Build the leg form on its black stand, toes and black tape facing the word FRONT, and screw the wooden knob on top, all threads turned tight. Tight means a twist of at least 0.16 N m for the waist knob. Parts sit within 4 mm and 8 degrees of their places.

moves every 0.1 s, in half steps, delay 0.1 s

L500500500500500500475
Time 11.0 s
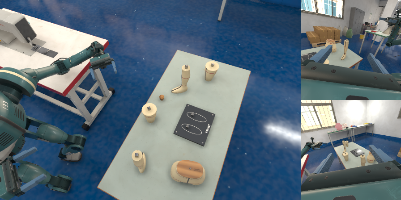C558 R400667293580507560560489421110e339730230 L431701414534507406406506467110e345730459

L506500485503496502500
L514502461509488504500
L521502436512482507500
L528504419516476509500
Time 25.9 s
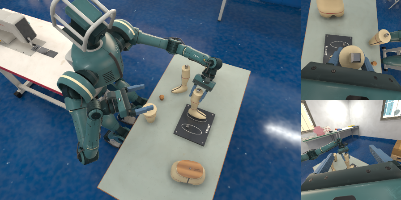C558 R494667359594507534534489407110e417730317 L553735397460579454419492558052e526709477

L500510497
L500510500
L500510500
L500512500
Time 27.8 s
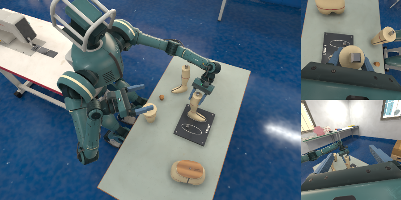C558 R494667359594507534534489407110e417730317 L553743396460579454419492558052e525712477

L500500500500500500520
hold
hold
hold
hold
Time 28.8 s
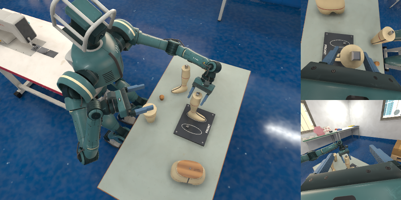C558 R494667359594507534534489407110e417730317 L555740399460579454419492558072e526709478

L527454538500498500500
L530466553500492500500
L536480569501486498538
L536490585500482497500
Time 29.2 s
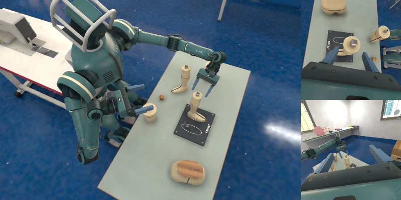C558 R494667359594507534534489407110e417730317 L561731408462579453417493555072e527706484

L538498593500478497500
L538506599501476498500
L537510598502476497500
L538512599502476497500
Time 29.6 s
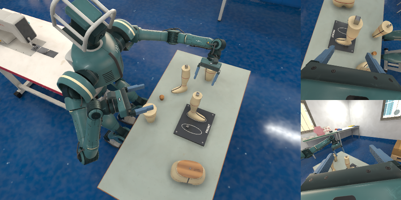C558 R494667359594507534534489407110e417730318 L569731428472580448409494540105e525707501

L537514598502476497500
L537516600502476497500
L536516599502476497500
L536518602502474497500
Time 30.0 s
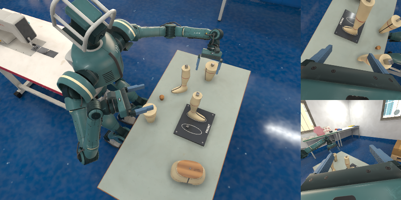C558 R494667359594507534534489407110e417730318 L577734449483582445403496523110e520706515

L536520599502474497500
L534520598502474497500
L537520598502474497500
L537522598502474497500
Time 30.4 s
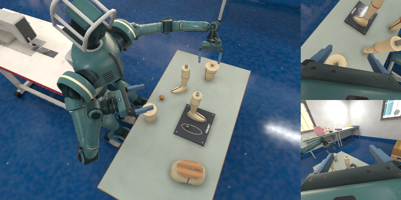C558 R494667359594507534534489407110e417730317 L584738471496583444400498504110e515705524

L534526591504476498500
L531528576503480500500
L523528552501484498500
L516530522501490498500
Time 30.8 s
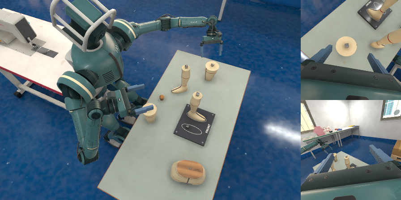C558 R494667359594507534534489407110e417730317 L591744488506584445401499488110e513705527

L509526502
L504516495
hold
hold
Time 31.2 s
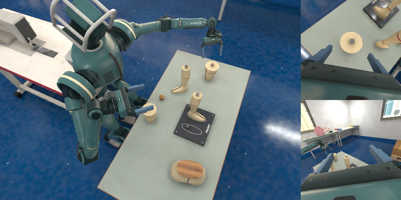C558 R494667359594507534534489407110e417730317 L593748490508584446401500485110e513706526

hold
L502522484
L504546468501498498500
L506566455
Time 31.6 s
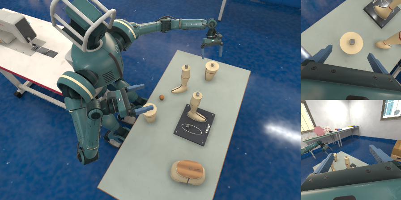C558 R494667359594507534534489407110e417730317 L593753486509584446401500484110e514708525

L508570453
L507566458
L505556464
L502542474
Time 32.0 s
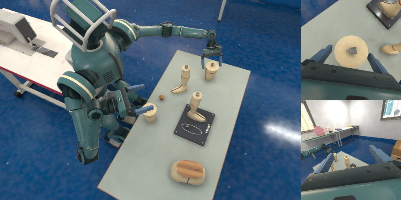C558 R494667359594507534534489407110e417730317 L594766477509584446401500484110e516714519

L503530482
L502514491
hold
hold
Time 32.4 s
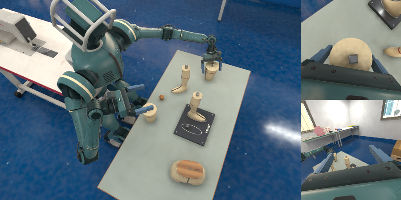C558 R494667359594507534534489407110e417730317 L595770475509584447401501484110e516715516

L500498500500500500460
L500500500502500501460
L500500500502500501460
L501500498500500500460
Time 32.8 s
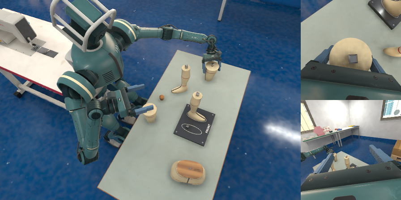C558 R494667359594507534534489407110e417730317 L595770475509584447401500484091e516715516

L501500498500500500490
L500500500500500500490
L500500500498500499490
hold
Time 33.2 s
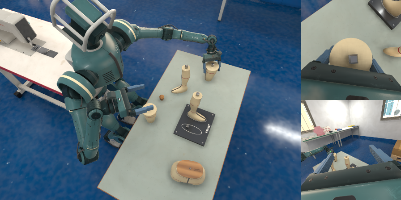C558 R494667359594507534534489407110e417730317 L595770475509584447401500484090e516715516

L501500498500500500500
hold
hold
L500500500
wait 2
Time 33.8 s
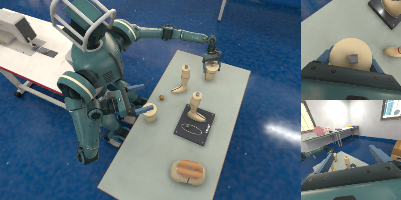C558 R494667359594507534534489407110e417730317 L595770475509584447401500484090e516715516

R500496500 L500496500
R500488500e500488500 L500488500e498492499
R500474500e499474502 L500472500e500476497
R498460499e499462502 L500458500e500462497
R500452500e502452497 L500448500e500454503
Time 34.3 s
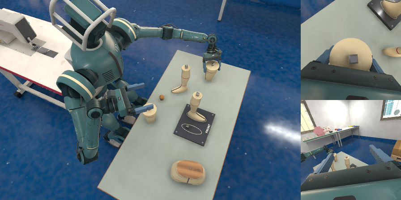C558 R494663359594507534534489407110e417725317 L595766475509584447401500484090e516711516

R500450500e506450495 L500446500e499454504
R500454500e502454497 L502450501e500456503
R500458500e500458500 L500456500e500458500
R500456500e500456500 L500454500e499456502
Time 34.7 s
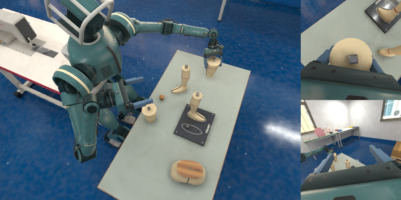C558 R494653359594507534534489407110e418715317 L595756475509584447401500484090e516701516

R498456499e500458500 L500456500e499458502
R498458499e500458500 L500458500e499458502
R500462500e499462502 L499460502e500460500
R500460500e499460502 L500458500e500458500
